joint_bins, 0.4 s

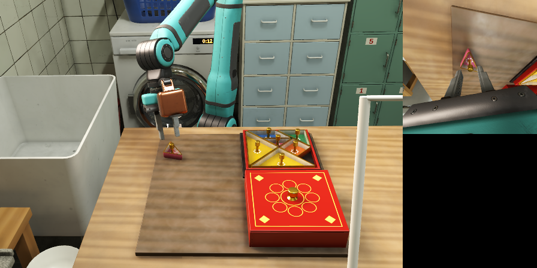R joints 16 -19 125 18 59 -53, 509 -62 75, 33 19 -92, -50 87 0, 33. Camera 1447 227 705, -82 -17 -54, -18 98 -3

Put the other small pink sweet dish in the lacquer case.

125 131 133 129 119 128 77
